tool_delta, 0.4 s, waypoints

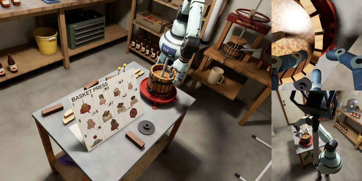R 351 691 928, -6 99 8, 73 10 -67, 38, tips 0 -27 147, 23 14 146, -23 13 147. Base. Camera 1634, 10 66 74, 99 -15 0

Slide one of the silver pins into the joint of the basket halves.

R478493439496494500501t500500500i499500500m500500500 B500500500
